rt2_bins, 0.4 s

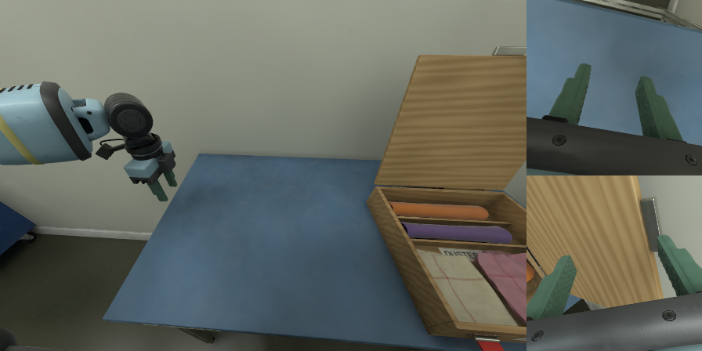R 641 -476 401, 64 0 -77, 77 -7 64, 79. L 515 297 99, -1 0 -100, 100 0 -1, 44. Base. Head 5 42. Camera 208 7 448, 74 6 -67, 9 -100 0

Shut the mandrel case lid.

0 145 126 132 121 123 137 73 128 128 128 128 128 128 152 128 128 128 128 128
